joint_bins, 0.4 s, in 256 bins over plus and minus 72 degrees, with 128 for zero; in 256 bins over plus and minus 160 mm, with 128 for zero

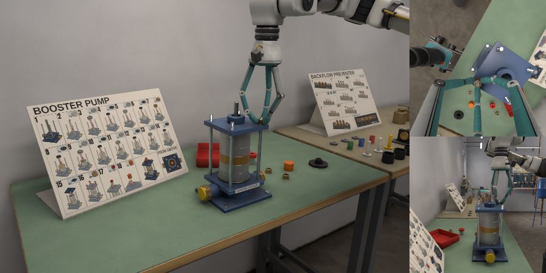R joints 113 5 -90 106 109 -87 104, 436 165 229, 0 0 -100, 100 -5 0, 14, tips 0 -14 198, 12 7 199, -12 6 199. Torso joints 316. Camera -149 811 458, 75 -58 -31, -61 -79 1

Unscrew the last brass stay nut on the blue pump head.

121 128 134 129 123 121 49 0 128 128 128 129 128 128 128 129 127 129
